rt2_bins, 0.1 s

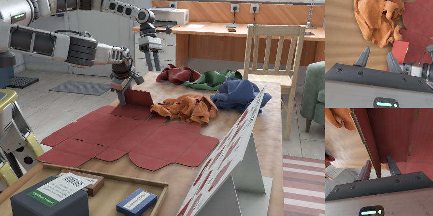R 410 200 59, 3 45 -89, -38 -82 -43, 45. L 518 291 152, 19 -36 -91, -45 -86 25, 50. Base. Camera 579 -1168 534, -2 93 -35, 100 2 1

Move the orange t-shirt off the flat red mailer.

0 128 128 128 128 128 128 139 128 128 128 128 128 128 139 128 128 128
